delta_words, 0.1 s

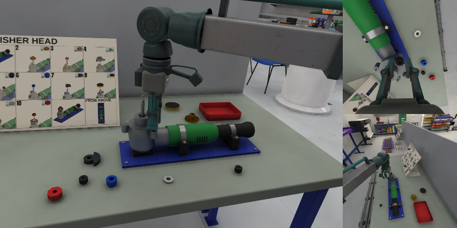R -24 278 529, 0 100 0, -14 0 -99, 27. Base. Camera 403, 3 44 90, 100 -7 0

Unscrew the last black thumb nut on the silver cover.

R down 7 tipaway 0 B500500500
